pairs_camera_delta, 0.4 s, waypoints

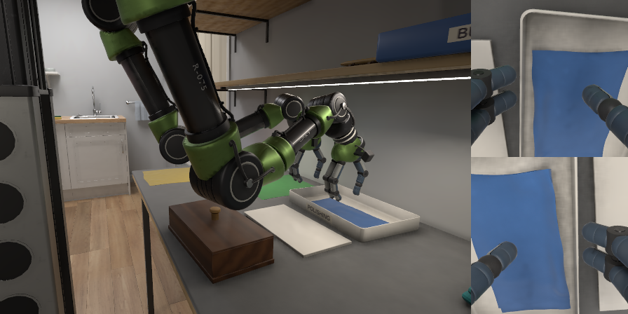R 298 94 787, 4 97 22, -92 12 -36, 54, tips 0 -36 146, 12 35 147, -12 35 147. L 233 60 946, 4 97 22, 92 -12 36, 55, tips 0 37 145, 12 -35 146, -12 -35 147. Base. Camera 1147, 1 -98 -20

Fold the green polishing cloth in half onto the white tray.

R: position x=-1 y=-1 z=+4 rotation rx=-0.3 ry=+0.0 rz=-0.1 grip=+1 index index_x=+0 index_y=+0 index_z=+0 middle middle_x=+0 middle_y=+0 middle_z=+0 | L: position x=-1 y=+0 z=+4 rotation rx=-0.3 ry=+0.0 rz=-0.1 grip=+1 thumb thumb_x=+0 thumb_y=+0 thumb_z=+0 index index_x=+0 index_y=+0 index_z=+0 middle middle_x=+0 middle_y=+0 middle_z=+0 | base forward=+4 left=+95 turn_left=+0.0
